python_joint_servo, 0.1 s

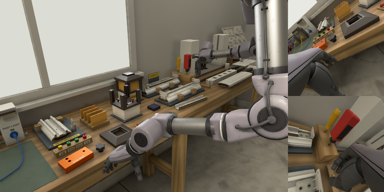R joints -4 36 82 2 -59 65, 416 -601 847, 0 0 -100, 54 -84 0, 17, tips 15 31 124, 22 63 125, 5 63 126, -11 40 66, -27 38 59. L joints -19 14 95 13 -38 2, 356 354 745, 0 0 -100, -100 0 0, 96, tips 15 12 123, 26 -105 124, 5 -106 125, -16 -106 122, -40 -102 103. Torso joints 548. Base. Camera -19 795 1264, 50 -78 -37, -85 -53 -4
right.servo_j([-0.074, 0.624, 1.428, 0.043, -1.037, 1.131])
right.gripper.move(0.017)
right.move_thumb(0.015, 0.031, 0.124)
right.move_index(0.022, 0.063, 0.125)
right.move_middle(0.005, 0.063, 0.126)
right.move_ring(-0.011, 0.040, 0.066)
right.move_little(-0.027, 0.038, 0.059)
left.servo_j([-0.336, 0.245, 1.654, 0.219, -0.670, 0.033])
left.gripper.move(0.096)
left.move_thumb(0.015, 0.012, 0.123)
left.move_index(0.026, -0.105, 0.124)
left.move_middle(0.005, -0.106, 0.125)
left.move_ring(-0.016, -0.106, 0.122)
left.move_little(-0.040, -0.102, 0.103)
torso.move(0.548)
base.move(0.000, 0.000, 0.000)

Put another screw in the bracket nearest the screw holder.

right.servo_j([0.006, 0.595, 1.263, -0.049, -1.040, 1.282])
right.move_middle(0.005, 0.063, 0.125)
left.servo_j([-0.336, 0.245, 1.654, 0.218, -0.670, 0.033])
